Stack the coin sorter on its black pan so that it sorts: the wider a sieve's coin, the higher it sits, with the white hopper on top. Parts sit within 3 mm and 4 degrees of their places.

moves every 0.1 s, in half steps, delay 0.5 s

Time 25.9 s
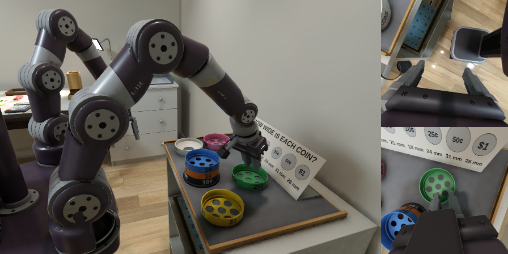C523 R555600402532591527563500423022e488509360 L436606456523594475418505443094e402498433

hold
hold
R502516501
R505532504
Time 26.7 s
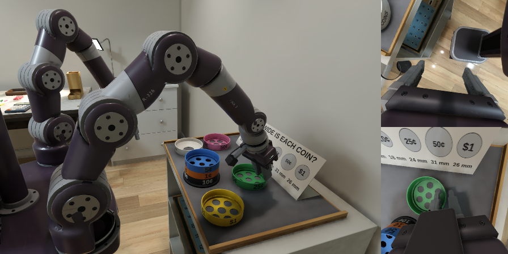C523 R560606400535591524557500418022e492512361 L436606456523594475418505443094e402498433

hold
hold
R498498499500500500478
hold
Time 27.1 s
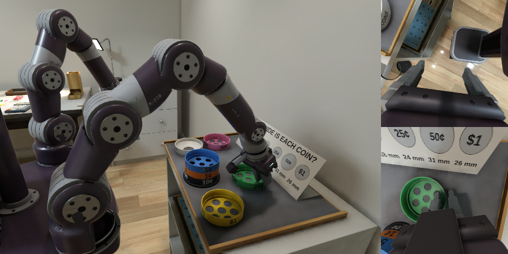C523 R562613401535591524557500418022e495515363 L436606456523594475418505443094e402498433

hold
hold
R500494500
R500478500
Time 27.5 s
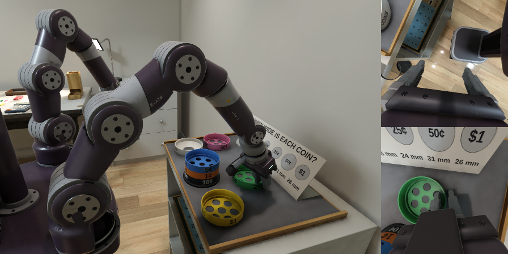C523 R561614401535591524557500418013e496516363 L436606456523594475418505443094e402498433

R498458499
R492436499
R485416501
R470410501
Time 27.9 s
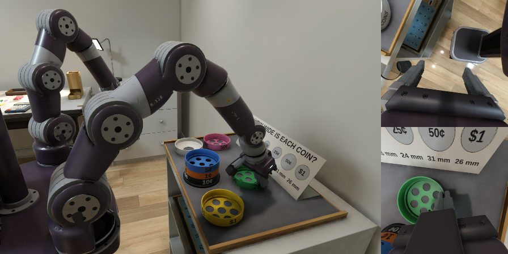C523 R561613401535591524557500418004e496515363 L436606456523594475418505443094e402498433

R451418505
R433440509
R417464511
R406488511
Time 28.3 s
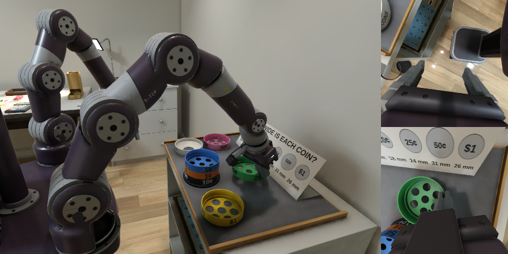C523 R560601401535590524557500418004e490509361 L436606456523594475418505443094e402498433

R401504512501500503500
R403510513
R410510511
R429508507
